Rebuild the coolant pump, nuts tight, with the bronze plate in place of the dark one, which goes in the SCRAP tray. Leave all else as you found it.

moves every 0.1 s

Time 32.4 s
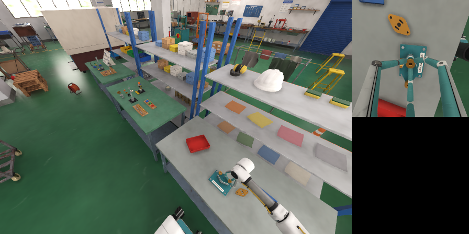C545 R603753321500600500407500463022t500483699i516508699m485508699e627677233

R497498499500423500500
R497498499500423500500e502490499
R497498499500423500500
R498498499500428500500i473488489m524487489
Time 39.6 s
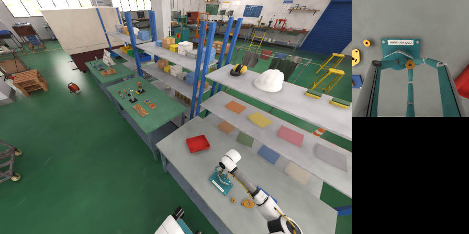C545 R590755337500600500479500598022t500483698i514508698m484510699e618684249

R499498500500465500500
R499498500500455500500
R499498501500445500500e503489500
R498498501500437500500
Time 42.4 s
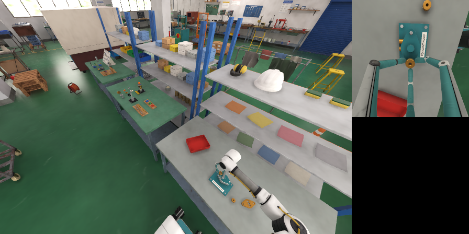C545 R590754337500600500402500478031t500478699i519511699m481512699e620678250

R498499500500577500500t500499500i501501500
R498499500500576500500t500498500m499500500
R499499500499576500500t500498501i501501501
R499499500499576500500
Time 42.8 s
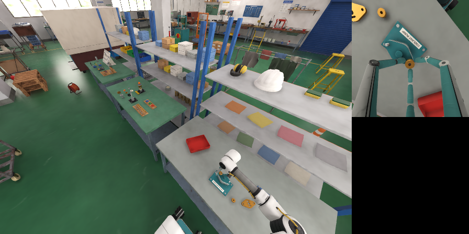C545 R590755337500600500428500570034t500477699i520512699m480512699e619681249

R499499500500577500500e497511500
R498499500500577500500
R498499499500577500500
R498499500500577500500
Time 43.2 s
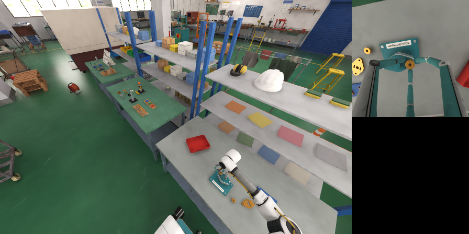C545 R590755337500600500509500600035t500476700i521512700m480512699e618686249

R499499500500577500500e496513499
R499499500500577500500
R499499500500576499500m499501501
R498499500500576500500t500499500
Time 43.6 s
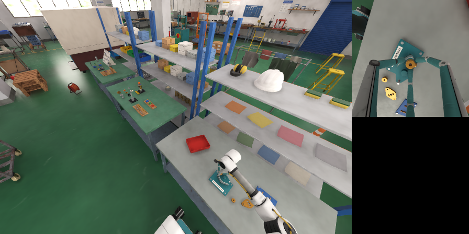C545 R590755337500600500583500556035t500476700i521512700m479512699e616691249

R498499500500576500500e493516500
R498499500500577500500t500503500i498498500m503498500
R499499500500577500500t500505500i496497500m505497500
R499500500499573500500t500505500i496497500m505497500
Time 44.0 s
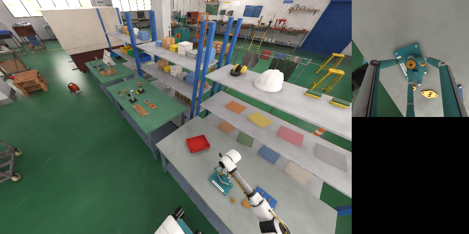C545 R590755337500600500596500472030t500479700i519511700m481511700e613697249

R499499500499552500500t500505500i496498500m505497500e494511501
R498499500500528499500t500502499i497499499m503498499
R498498500500510499500t500508497i488494496m511493496
Rt500513495i481490493m518489492
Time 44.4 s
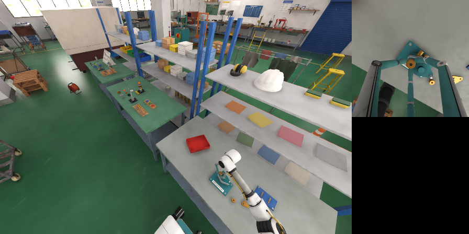C545 R590755337500600500573500432024t500482699i517509700m484510700e612699249

Rt500513495i480490492m518488492
Rm518488492
Rt500513496i480490492
Ri479490492m519487492
Rt500514496
Ri478490492
Ri477489491m520486491
Rt500515495
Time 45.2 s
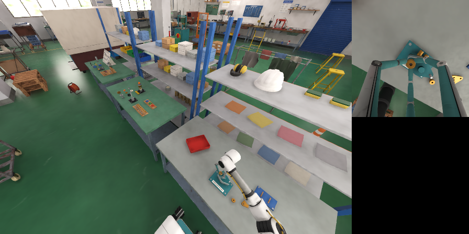C545 R590755337500600500573500432022t500483698i517509699m485509699e612699249

Rm521486491
Ri476488490m522485490
Rt500516495
R498497500500487500500i475488490m523484490
R498497500500464500500t500517494i474488489m523484489
R498497500500442500500i474487489m524484489
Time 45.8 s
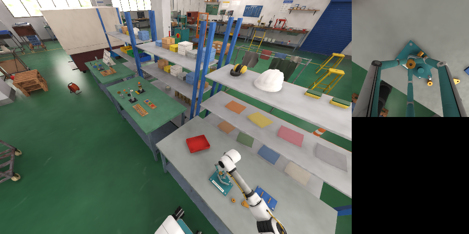C545 R590755337500600500582500443022t500484698i515510699m484508699e612698249

R498497499500429500500i475485489m526486489e510481499
R498497499500425500500
R498497499500424500500i477483489m527487488
R498497500500424500500
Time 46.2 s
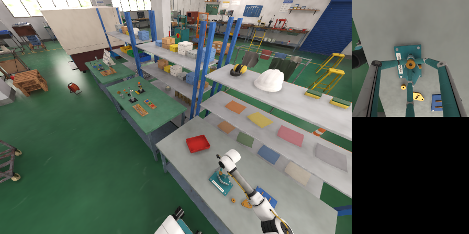C545 R590755336500600500598500522022t500484698i515510699m484508699e615693249

R498497500500423500500e508481499
R498497500500423501500
R498497500500423501500
R498497500500423500500
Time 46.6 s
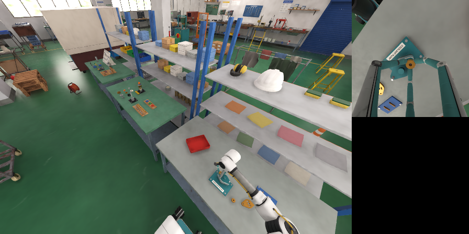C545 R590755336500600500554500584022t500483698i515509699m484508699e617687249

R498497500500423500500m527488488
R497497500500423500500e504485501
R497497500500423500500
R497497500500423500500
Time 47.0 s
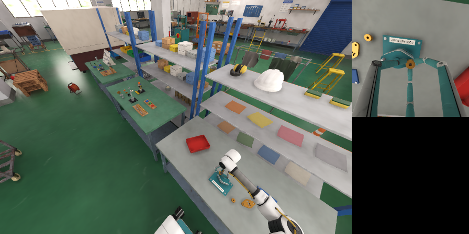C545 R590755336500600500459500591022t500483698i515509699m484508699e618683249

R497497500500423500500
R497497500500424500500
R497497500500424500500t500518494i478485490m528489489e502488502
R497497500500423500500
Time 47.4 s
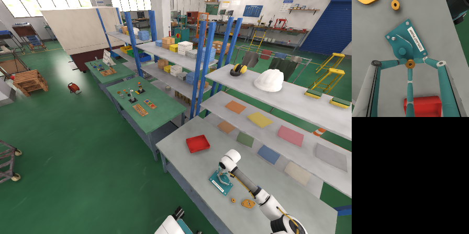C545 R590755337500600500407500536022t500483698i515508699m484508699e619679249

R497497500500423500500
R497497500500423500500
R497497499500423500500i476486489m525488489e502490500
R498497499500423500500
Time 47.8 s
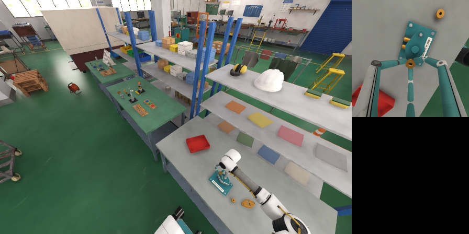C545 R590755337500600500419500441022t500482698i517507699m486509699e619676250

R498497499500423500500
R498497499500423500500i474487489m524486489
R498497499500424500500e501490501
R498497500500439500500t500509497i487493495m512493495
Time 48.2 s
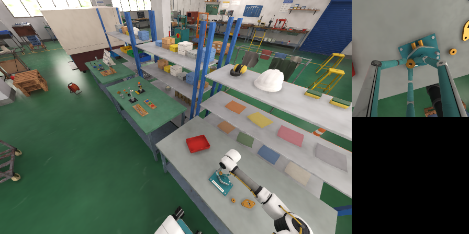C545 R590755337500600500494500400022t500483698i517507699m486508699e620673250

R498497500500466500500t500501500i500499500m500501500
R498497500500502500500t500499500i501500500m500501500
R498498500500536500500t500498500i501500500m499501500
R499499500500560499500t500498500i501500500m499501500
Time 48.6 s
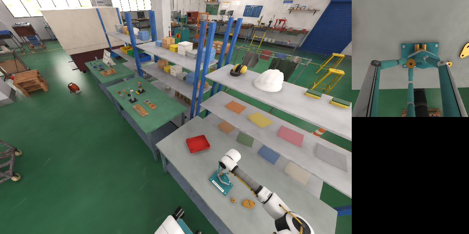C545 R590754337500600500516500401026t500481699i520508700m485510699e620672250

R499500499500572499500t500497500i501501500m498501500e500507498
R499499499500576499500i502501499m498501500
R499499499500576500500i501502500m496502500
R499499500500576500500t500499501
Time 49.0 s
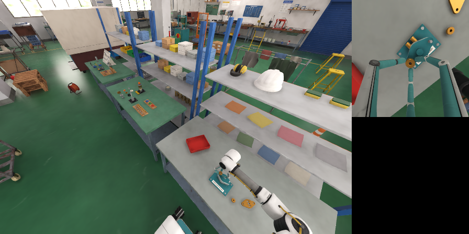C545 R590754337500600500431500427032t500478699i521509699m482512699e620675250

R499500500500577500500t500498501i500502500e499509499
R499499501500577500500m499500500
R498499500500577500500i500501500
R498499500500577500500i500501500
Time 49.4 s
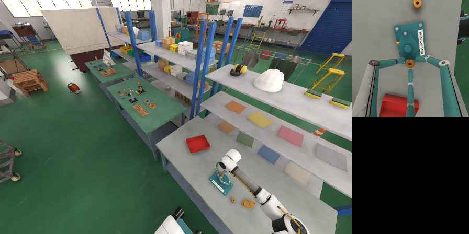C545 R590754337500600500400500507035t500476700i521511699m480513699e620678249

R498499500500577500500m499500500e498510499
R499499500500576500500
R498499500500576500500
R499499500500577500500
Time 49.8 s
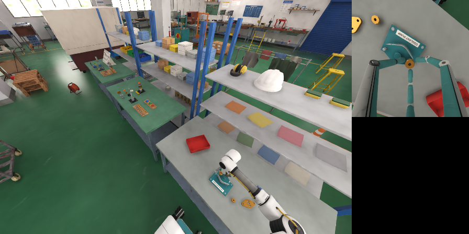C545 R590754337500600500442500582036t500476700i521512699m479513699e619682249

R499499500500577500500e497511500
R499499500500577500500
R499499500500577500500
R498499499500577500500
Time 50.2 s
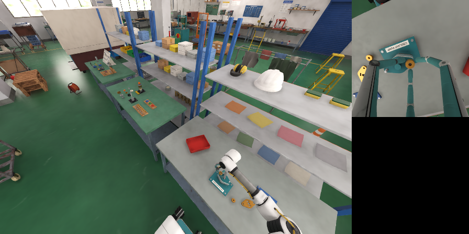C545 R590754337500600500527500596036t500476700i521512699m479513699e618686249

R498499499500576500500e496514499
R498499500500576500500
R498499500500576500500
R498499500500577500500
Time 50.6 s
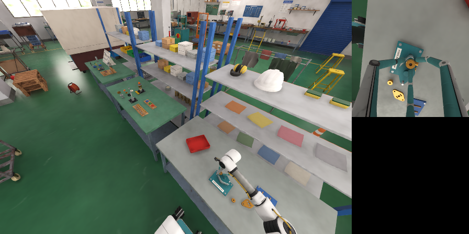C545 R590754337500600500591500540036t500476700i521512699m479513699e616691249

R498499500500577500500e493516500
R499499500500577500500t500505500i496498500m504497500
R499499500500577500500
R499499500500564500500t500505500i496498500m504497500
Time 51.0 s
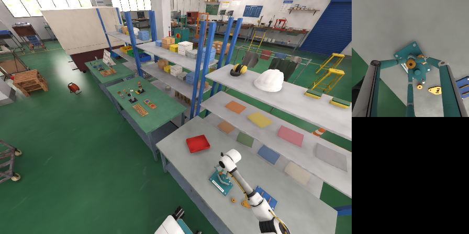C545 R590754337500600500594500465030t500479700i519511699m481511699e613697249

R499499500500540499500t500504500i496498500m504498500
Rt500501500i499500500m501500500
Rt500507497i490495496m509495496
Rt500513495i483491493m516490493
